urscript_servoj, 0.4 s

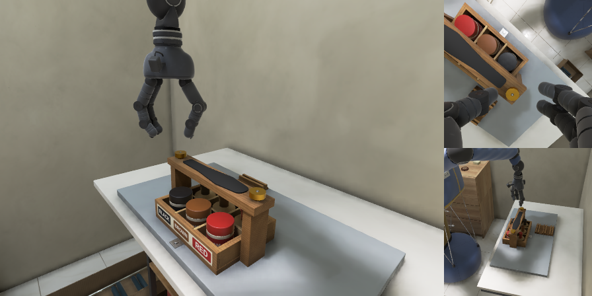R joints 124 23 -117 111 -67 24 45, 698 -44 235, 0 0 -100, -65 76 0, 60, tips 0 -42 176, 15 40 178, -15 41 178. Torso joints 534. Base. Camera 445 -565 376, 58 75 -31, 80 -60 3
servoj([2.1647, 0.3963, -2.0422, 1.9345, -1.1730, 0.4220, 0.7817])
rq_move(154)
set_thumb([0.000, -0.042, 0.176])
set_index([0.015, 0.040, 0.178])
set_middle([-0.015, 0.041, 0.178])
set_torso([0.534])
set_base([0.000, 0.000, 0.0000])

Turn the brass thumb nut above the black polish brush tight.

servoj([2.2171, 0.4268, -2.0187, 2.0012, -1.1899, 0.4621, 0.8181])
set_index([0.015, 0.041, 0.177])
set_base([0.000, 0.000, -0.0001])
